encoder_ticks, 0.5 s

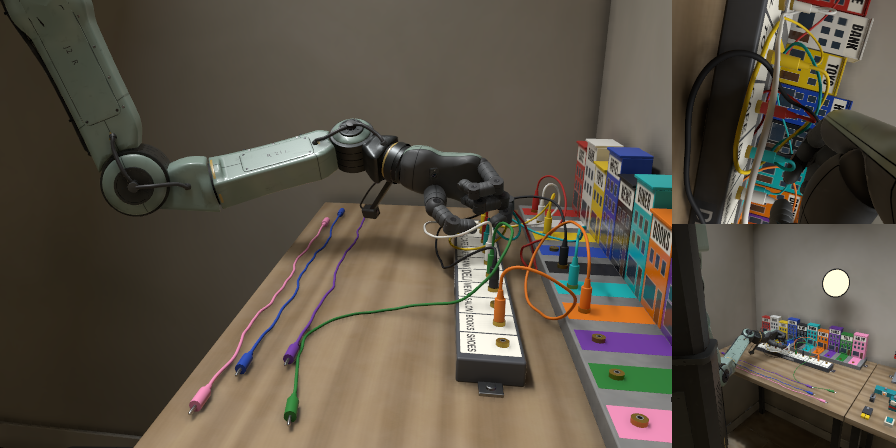R joints 19 12 91 -60 -51 -10, 604 -380 78, -17 -91 -39, 96 -23 13, 9, tips 22 37 129, 23 77 131, 8 52 90, -13 48 80. Torso joints 541. Base. Camera 12 -1022 330, 46 84 -28, 88 -48 -1
2262,2190,3083,1364,1467,1939,9,22,37,129,23,77,131,8,52,90,-13,48,80,541,0,0,2048

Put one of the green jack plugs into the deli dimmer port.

2284,2192,3045,1356,1499,1959,8,22,37,129,23,75,131,8,53,90,-13,48,80,541,0,0,2048
